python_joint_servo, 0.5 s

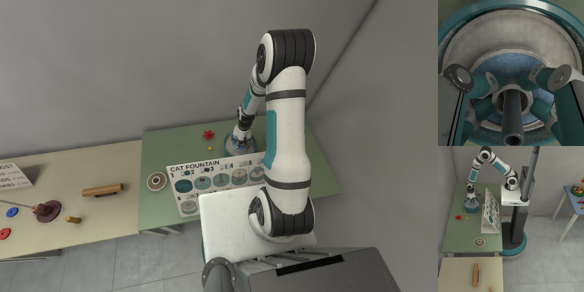R joints 5 42 119 0 19 -38, 496 -37 107, 0 0 -100, 83 55 0, 37, tips 0 -25 146, 25 -8 146, 16 22 146, -16 22 146, -24 -8 146. Torso joints 827. Base. Head -10 60. Camera 9 175 957, 49 -9 -87, -17 -98 0
arm.servo_j([0.086, 0.739, 2.072, -0.007, 0.326, -0.663])
arm.gripper.move(0.037)
arm.move_thumb(0.000, -0.025, 0.146)
arm.move_index(0.025, -0.008, 0.146)
arm.move_middle(0.016, 0.022, 0.146)
arm.move_ring(-0.016, 0.022, 0.146)
arm.move_little(-0.024, -0.008, 0.146)
torso.move(0.827)
base.move(0.000, 0.000, 0.000)
head.move(-0.175, 1.045)

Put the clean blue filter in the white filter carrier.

arm.servo_j([0.087, 0.790, 2.052, -0.008, 0.292, -0.662])
arm.gripper.move(0.022)
arm.move_thumb(0.000, -0.015, 0.142)
arm.move_index(0.013, -0.005, 0.141)
arm.move_middle(0.008, 0.012, 0.140)
arm.move_ring(-0.007, 0.011, 0.140)
arm.move_little(-0.012, -0.004, 0.141)
